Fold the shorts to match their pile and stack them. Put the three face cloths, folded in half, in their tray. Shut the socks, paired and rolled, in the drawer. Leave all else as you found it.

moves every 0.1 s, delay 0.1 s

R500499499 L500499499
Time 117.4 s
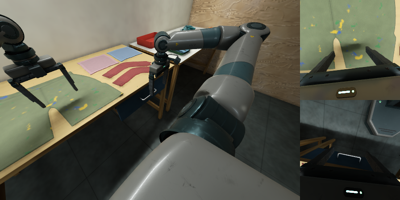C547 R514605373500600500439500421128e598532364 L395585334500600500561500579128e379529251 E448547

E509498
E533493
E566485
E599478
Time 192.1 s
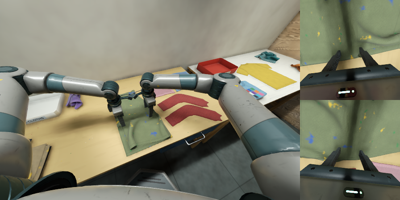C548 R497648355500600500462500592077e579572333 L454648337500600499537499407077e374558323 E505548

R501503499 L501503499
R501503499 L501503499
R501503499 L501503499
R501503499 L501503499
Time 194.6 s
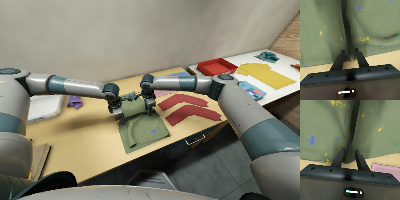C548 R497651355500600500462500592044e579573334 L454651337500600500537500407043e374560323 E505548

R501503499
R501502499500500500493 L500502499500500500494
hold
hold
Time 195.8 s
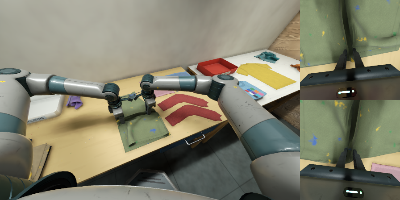C548 R497651355500600500462500592025e579573334 L454651337500600500537500407025e374560324 E505548

hold
R501503499500500500493 L500502499500499500492
hold
R501502499
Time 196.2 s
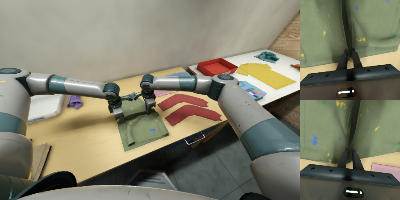C548 R497651355500600500462500592019e579573334 L454651338500600500538500407018e374560323 E505548

hold
R501502499500500500492 L500502499500500501493
hold
R501503500500501500493 L500503498500500501493
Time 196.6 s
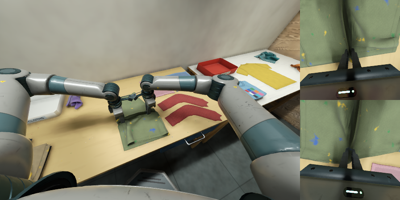C548 R497651355500600500462500592013e579573334 L454651338500600500538500407013e374560324 E505548

R501503500500501500493 L500503498500500500493
L500502499
hold
R501502500500500500495
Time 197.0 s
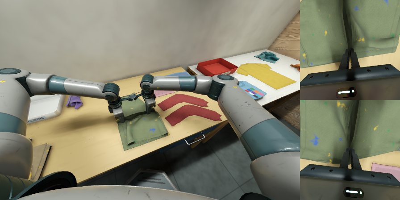C548 R497651355500600500462500593010e579573334 L454651337500600500538500407009e374560323 E505548

hold
hold
L500503499
hold
R501503500 L500502499
hold
hold
R501502500
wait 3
R501494500 L500494499
R501485500 L500485499
R501478500 L500478499
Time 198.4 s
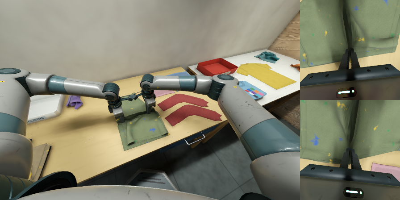C548 R497649355500600500462500593010e579572333 L454649337500600500538500408008e374559323 E505548

R501473498 L500473498
R501472498501499500500 L500472498
R501472498 L501472498
R501473499 L501473499
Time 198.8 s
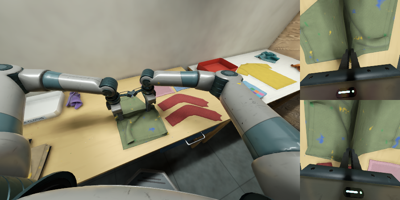C548 R497641355500600500462500592010e580567334 L454640337500600500538500408008e373555322 E505548

R501474500 L501474499
R501481499 L501481499
hold
hold
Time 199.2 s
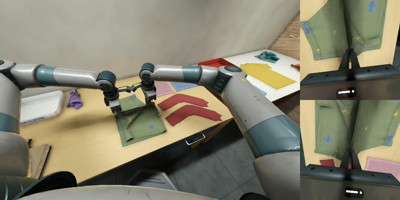C548 R497634355500600500462500592010e580563335 L454634337500600500538500408008e372551322 E505548

hold
L501499499500500501500
hold
hold
hold
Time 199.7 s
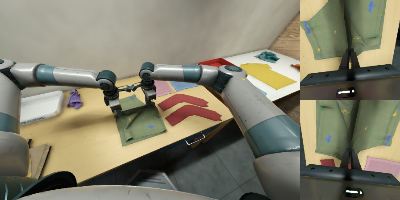C548 R497634355500600500462500592010e580563335 L454634337500600500538500408008e373551322 E505548

hold
R501488499 L500488499
R501476499 L500476499e500484499
R501466499 L501467499
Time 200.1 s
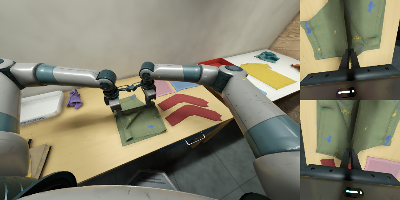C549 R497631355500600501462499592010e580561334 L454631337499600500538500408008e372549322 E505548

R501464498 L501464498
R502464499 L501464498
R501464499 L501463499
R501464499 L501463499
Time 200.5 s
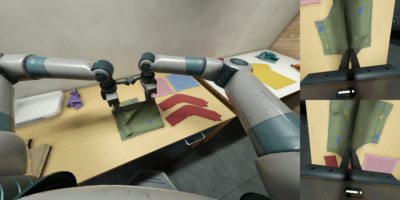C548 R497620355500600501462499592010e580555335 L454620337500600500538500407008e372543321 E505548

R501463499 L501463499
R501463499500500499500 L501464499
R501463498 L500464499
R501464499 L501464499
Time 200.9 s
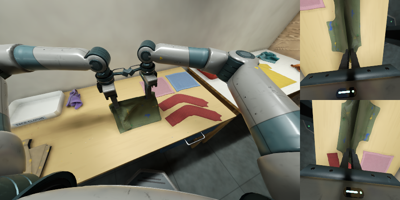C548 R497608355500600500462500592010e580548335 L454608337500600500538500408008e372537320 E505548

R501464498 L501464499e500480496
R501464499 L501463499
R501465499 L501465498
R501474499 L501475498
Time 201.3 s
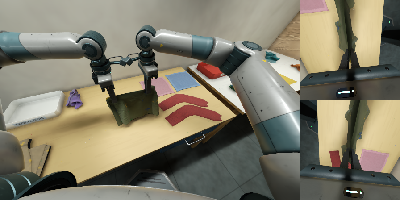C548 R497596355501600500462500592010e579540335 L454596337500600500538500408008e372530318 E505548

L501486498
hold
hold
hold
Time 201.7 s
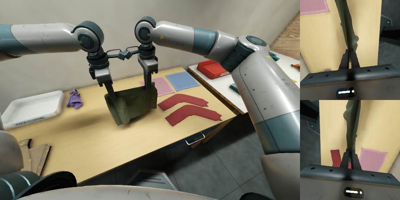C548 R497593355501600500462500592010e578538334 L454593337500600500538500408008e372528318 E505548

hold
hold
R501498498 L501498499
R501493498e500495500 L501493499e500495500
